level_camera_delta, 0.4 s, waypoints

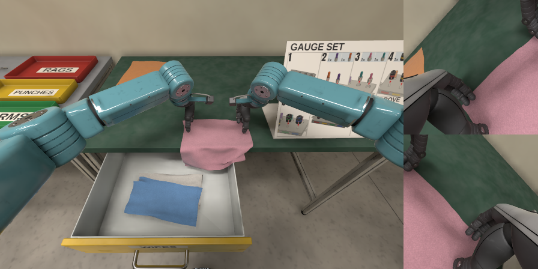R 145 441 435, 1 98 -20, -4 20 98, 45, tips 15 16 124, 21 76 126, 4 77 125. L -45 441 441, -1 98 -20, -3 -20 -98, 47, tips 15 -16 124, 21 -78 126, 4 -77 125. Base. Head 0 49. Camera 1312, 0 75 66, 100 0 0

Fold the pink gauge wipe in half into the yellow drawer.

R500502508499500500501t500500500i500502500m500500500 L499503504500500500504t500500500i500492500m500500500 B500500500
